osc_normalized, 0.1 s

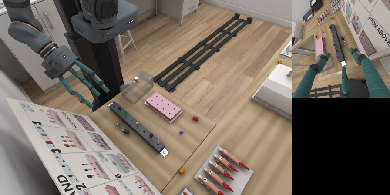R 380 -268 102, 63 21 -75, 30 -95 -1, 76. Base. Camera 805 -410 577, -46 42 -78, 71 70 -4

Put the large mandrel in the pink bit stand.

[0.060, -0.005, -0.020, 0.016, 0.091, -0.062, 0.44, 0.000, 0.000, 0.000]
